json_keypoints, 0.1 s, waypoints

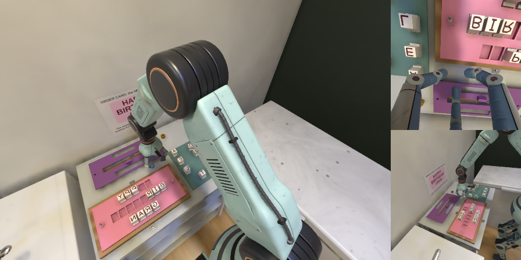R 476 87 904, 0 0 -100, 38 92 0, 38, tips 0 -27 146, 24 14 147, -23 14 147. Base. Camera 37 165 1544, 56 -39 -73, -57 -82 0
{"arm": {"points": [476.4, 86.2, 1024.0, 464.9, 59.7, 903.9, 487.0, 113.6, 904.0], "thumb": [0.0, -27.0, 146.4], "index": [23.7, 13.7, 146.7], "middle": [-23.3, 13.5, 147.0]}, "base": [0.0, 0.0, 0.000]}

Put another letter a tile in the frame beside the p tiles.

{"arm": {"points": [494.7, 9.8, 1023.8, 491.6, -20.1, 904.0, 498.0, 37.9, 903.6], "index": [23.8, 13.7, 146.7], "middle": [-23.4, 13.7, 147.0]}, "base": [-0.1, 0.3, 0.000]}
